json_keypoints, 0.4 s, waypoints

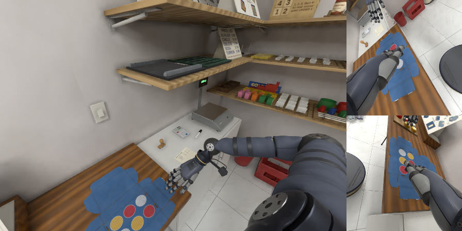R 369 -315 987, 0 0 -100, 25 97 0, 28, tips 55 104 74, 26 141 100, 5 153 102, -18 145 98, -40 122 85. L 313 133 996, -2 8 -100, -21 98 8, 28, tips 55 -104 74, 26 -140 101, 5 -153 102, -18 -145 98, -40 -121 88. Base. Head -35 31. Camera 124 -51 1582, 70 -49 -52, -58 -82 0
{"right": {"points": [369.5, -315.4, 1106.7, 363.3, -338.5, 986.7, 375.5, -291.8, 986.8], "thumb": [55.2, 103.7, 74.4], "index": [26.3, 140.8, 100.4], "middle": [4.5, 153.2, 102.0], "ring": [-17.7, 144.7, 97.5], "little": [-39.5, 122.4, 85.2]}, "left": {"points": [315.5, 123.5, 1115.6, 308.2, 156.5, 997.9, 318.1, 109.8, 994.0], "thumb": [54.9, -103.9, 74.5], "index": [26.4, -140.5, 100.8], "middle": [4.8, -153.2, 102.0], "ring": [-18.0, -144.8, 97.6], "little": [-39.5, -121.0, 87.8]}, "base": [0.0, 0.0, 0.000], "head": [-0.616, 0.548]}

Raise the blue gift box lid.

{"right": {"points": [369.0, -316.4, 1106.6, 362.6, -339.5, 986.5, 375.3, -292.6, 986.6], "thumb": [55.1, 104.0, 74.4], "index": [26.4, 142.4, 97.3], "little": [-39.9, 122.4, 85.3]}, "left": {"points": [316.1, 122.2, 1115.9, 308.8, 155.6, 998.4, 318.8, 108.2, 994.3], "thumb": [55.6, -103.2, 75.3], "index": [26.7, -143.2, 97.2], "little": [-40.0, -123.2, 84.8]}, "base": [0.0, 0.0, 0.122]}
